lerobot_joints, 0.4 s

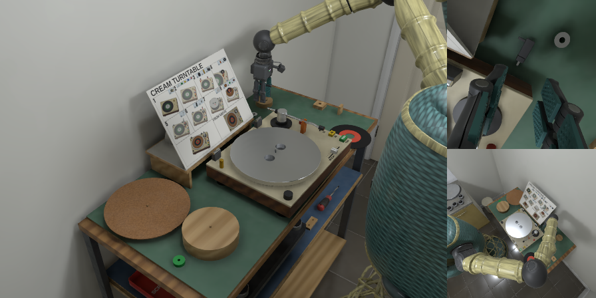R joints 128 41 31 92 -59 -61 19, 800 -368 178, -1 0 -100, 17 -98 0, 42. Torso joints 718. Base. Camera -1 925 1042, 49 -63 -60, -79 -61 -1
{"j1.pos": 127.6, "j2.pos": 40.5, "j3.pos": 31.0, "j4.pos": 92.3, "j5.pos": -59.1, "j6.pos": -60.8, "j7.pos": 18.6, "grip.pos": 37, "t1.pos": 717.9, "forward.pos": 0.0, "left.pos": 0.0, "turn_left.pos": 0.0}

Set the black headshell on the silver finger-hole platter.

{"j1.pos": 121.9, "j2.pos": 39.7, "j3.pos": 30.4, "j4.pos": 91.7, "j5.pos": -61.7, "j6.pos": -55.1, "j7.pos": 19.8, "grip.pos": 37, "t1.pos": 719.9, "forward.pos": 0.2, "left.pos": 0.0, "turn_left.pos": 0.0}
